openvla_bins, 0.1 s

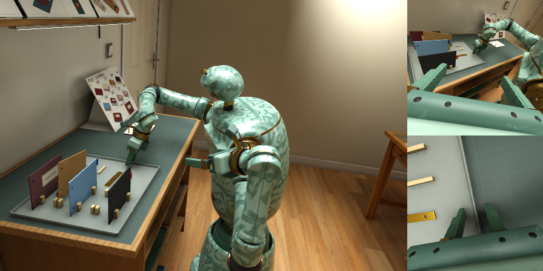R -307 105 1315, -40 83 38, 14 -35 92, 40. L 6 62 902, -66 -3 75, 75 -18 64, 110. Base. Camera 632, 11 -92 -37

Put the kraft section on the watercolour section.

128 124 127 128 128 128 92 128 128 128 128 128 128 255 128 128 128
